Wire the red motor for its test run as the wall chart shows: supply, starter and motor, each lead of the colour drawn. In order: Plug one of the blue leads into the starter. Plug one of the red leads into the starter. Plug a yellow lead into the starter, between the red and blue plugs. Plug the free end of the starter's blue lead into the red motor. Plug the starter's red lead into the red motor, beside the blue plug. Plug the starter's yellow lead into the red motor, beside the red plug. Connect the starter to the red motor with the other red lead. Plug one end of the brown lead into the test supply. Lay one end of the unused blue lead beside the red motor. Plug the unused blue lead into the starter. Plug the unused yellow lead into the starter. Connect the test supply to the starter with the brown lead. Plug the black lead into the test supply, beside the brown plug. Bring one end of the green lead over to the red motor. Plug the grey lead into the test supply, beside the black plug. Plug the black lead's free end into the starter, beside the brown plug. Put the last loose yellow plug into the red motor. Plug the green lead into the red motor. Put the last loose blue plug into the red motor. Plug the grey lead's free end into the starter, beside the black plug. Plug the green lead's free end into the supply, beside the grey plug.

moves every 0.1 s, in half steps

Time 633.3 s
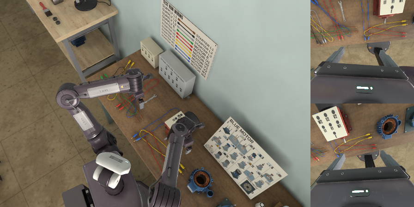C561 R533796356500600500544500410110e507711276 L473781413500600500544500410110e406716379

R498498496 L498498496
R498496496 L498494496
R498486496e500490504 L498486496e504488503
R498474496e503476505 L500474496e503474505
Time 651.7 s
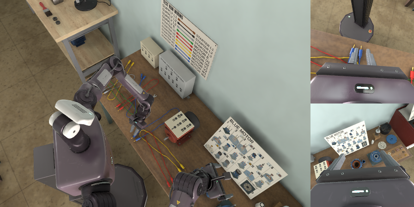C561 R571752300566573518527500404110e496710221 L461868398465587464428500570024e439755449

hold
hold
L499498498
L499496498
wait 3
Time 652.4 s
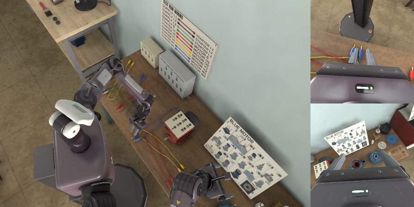C561 R571752300566573518527500404110e496710221 L461867398465587464428500570024e439755449

L501518497
L504538498
L504546498
L502544499
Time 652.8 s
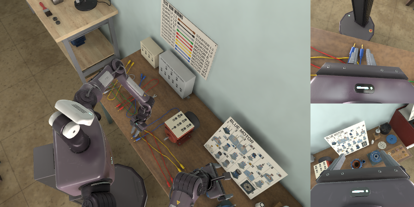C561 R571752300566573518527500404110e496710221 L462874398465587464428500570024e442759447

L500536500
L500524500
L498512501
L499502498
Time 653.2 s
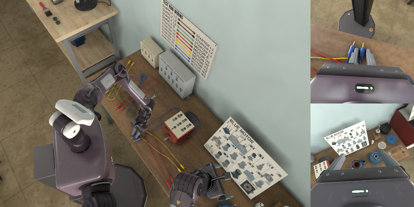C561 R571752300566573518527500404110e496710221 L463880398465587464428500570024e444762445

hold
hold
L497500499500500500476
hold
hold
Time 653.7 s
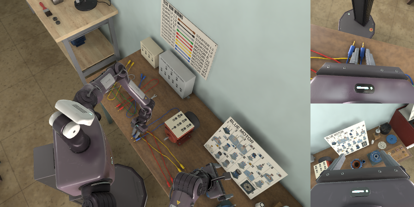C561 R571752300566573518527500404110e496710221 L463880398465587464428500570014e444762445

hold
hold
hold
hold
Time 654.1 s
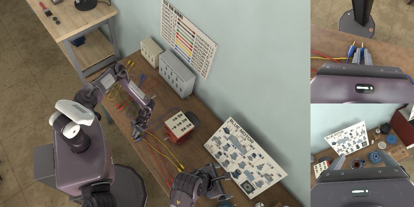C561 R571752300566573518527500404110e496710221 L463880398465587464428500570011e444762445

L497494499
L497484499
L500470500502496499500
L502456504504492500500
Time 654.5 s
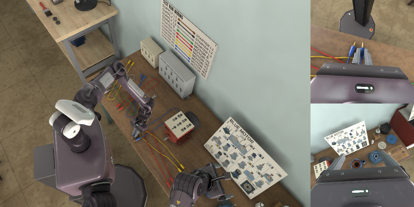C561 R571752300566573518527500404110e496710221 L463875398466587465427499568011e442761446

R499498498 L505444511509482505500
R503498496 L514434520514472506500
R505498496 L519426531521460507500
R505498496 L525424537524450508500e471458519
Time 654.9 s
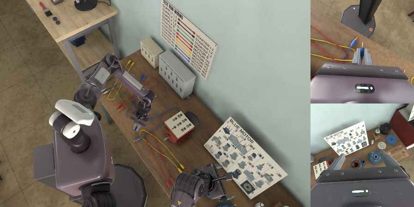C561 R572752299566573518527500404110e496710221 L467860404471590468412488547011e435753451

R506498495 L529424541525442510500e474460515
R506498495 L530426543527438509500e477466511
R505498493 L533434544527438509500
R505498493 L536444542524438508500
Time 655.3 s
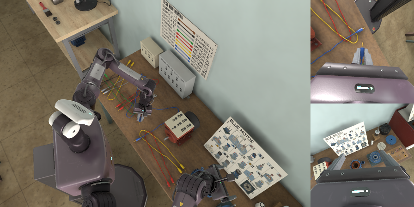C561 R574752298566573518527500404110e496711220 L474845413478594475403477498011e429745454

R505500496 L541460542521436507500
R505500496 L543474541521436507500
R503498496 L547484541521436506500
R503498496 L547490541520434504500
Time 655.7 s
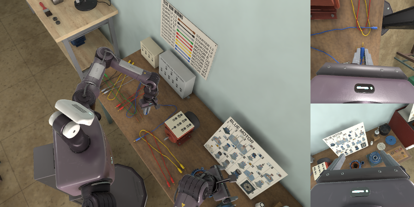C561 R575752298566573518527500404110e496711220 L485840423485597481418477448011e429743454

R503498496 L547492541518434505500
R502498495 L546492540517434503500
R502498495 L548490539516434501500
R502498495 L547492541515434499500e524496495
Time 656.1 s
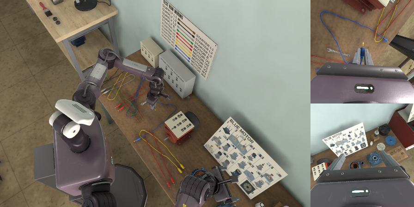C561 R576752297566573518527500404110e496711220 L496838432491599487455484412011e433744453

R503498496 L548494543514436497500
R503500496 L549500545515436495500
R501500497 L551512549516440488500
L551522555517444480500
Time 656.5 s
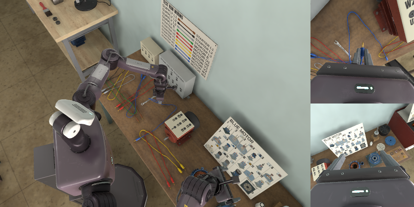C561 R578752297566573518527500404110e496711220 L507840443502600497501497400011e437744452

L552532561521446474500
L555540567521448470500
L555546567518452464500
R499498498 L554548565515456463500
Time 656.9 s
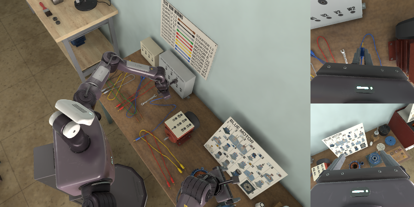C561 R577752297566573518527500404110e496711220 L520849458523596515540505408011e436749452

L551548558513464467500
L543546548511472472500e520528486
L533542535507480479500
L524536526504488485500
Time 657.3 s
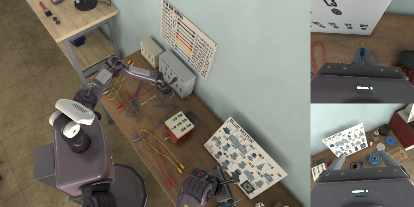C561 R578752297566573518527500404110e496711220 L529860468535590527558501419012e440755449

L514526515503494492500
L508516507503496496500
L504506503501498497500
hold
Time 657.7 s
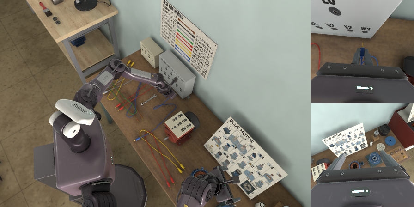C561 R578752297566573518527500404110e496711220 L531863470537588529560500420012e442759447

hold
hold
hold
hold
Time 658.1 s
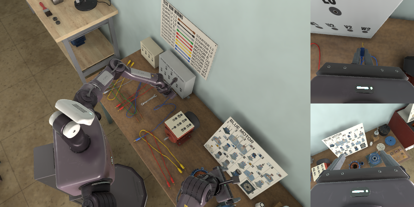C561 R578752297566573518527500404110e496711220 L531863470537588528560500420012e442759447

L504498500503500496500
L511496504505502496500
L515496508505502496500
L520496513503500496500
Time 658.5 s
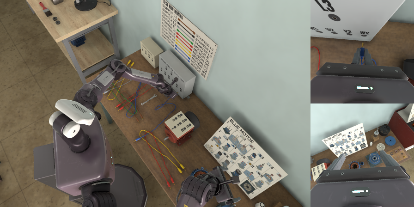C561 R578752297566573518527500404110e496711220 L534863472540586530559501420012e443759447

L519498511501500497500
L518496509
L513496509
L511498508
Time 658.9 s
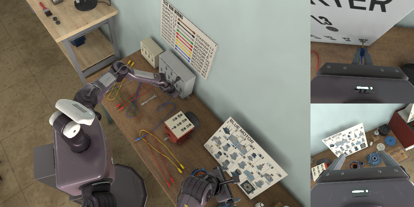C561 R578752297566573518527500404110e496711220 L538863474541586530559500420012e446761445

L507498505
L504496503
hold
L501498502
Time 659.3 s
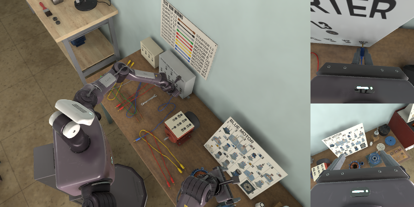C561 R577752297566573518527500404110e496711220 L539863475541586530559500420012e448761444

hold
hold
L508498507
L518498514
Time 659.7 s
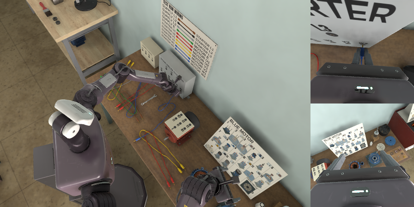C561 R577752296566573518527500404110e496711220 L540863476541586530559500420012e448761443

L522498518
L522498518
L520500517
L515498513
